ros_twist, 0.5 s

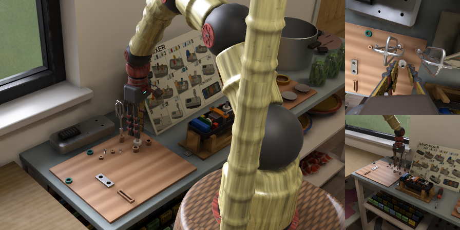R 656 -274 86, -3 3 -100, 18 -98 -4, 28. Base. Camera -300 695 1038, 53 -64 -55, -75 -66 5

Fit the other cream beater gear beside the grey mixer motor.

twist: {linear: {x: 0.000, y: 0.000, z: -0.029}, angular: {x: 0.01, y: 0.01, z: 0.00}}
gripper: {position: 0.028}
cmd_vel: {linear: {x: 0.000, y: 0.000}, angular: {z: 0.000}}
